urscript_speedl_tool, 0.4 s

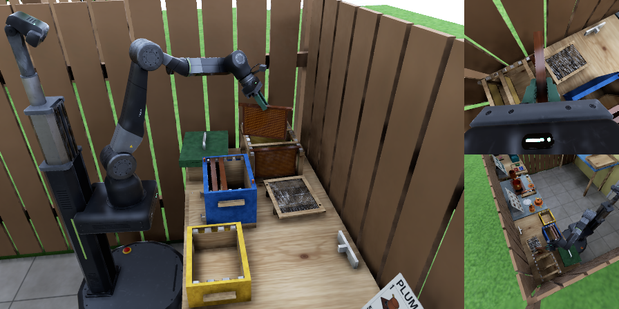R 125 571 1338, 54 83 -16, -29 0 -96, 19. Base. Camera 948, -1 52 85, 100 3 0

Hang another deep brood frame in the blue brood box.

speedl(in_tool([-0.032, 0.154, -0.019, -0.37, 0.00, 0.58]), a=5)
rq_move(254)
set_base([0.000, 0.000, 0.000])
